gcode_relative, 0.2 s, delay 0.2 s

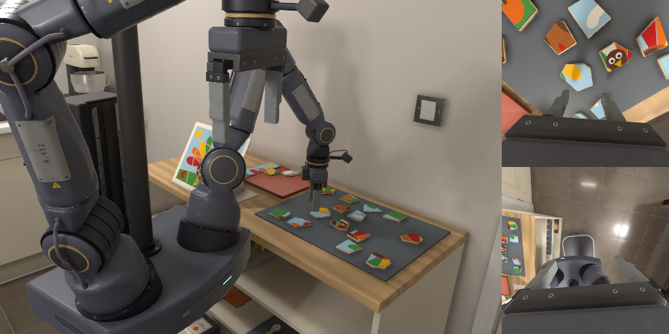R 354 -129 453, 0 0 -100, 0 -100 0, 110. L 197 481 57, -1 0 -100, 53 -85 0, 61. Base. Camera 644 -570 587, -51 79 -35, 84 55 2

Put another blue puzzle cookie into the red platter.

T2 G91 G1 X32.1 Y-24.9 Z0.2 A0.2 B0.3 C7.8 S61.1
